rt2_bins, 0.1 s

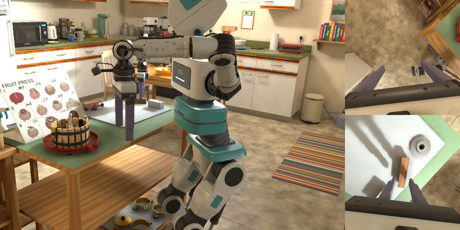R 113 -709 60, -1 0 -100, -43 -90 0, 46. L 493 356 244, 0 0 -100, 0 -100 0, 128. Base. Camera 739 1369 630, -36 -88 -30, -93 37 4

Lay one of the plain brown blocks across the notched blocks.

0 128 128 123 128 128 128 163 128 128 128 128 128 128 0 128 128 128
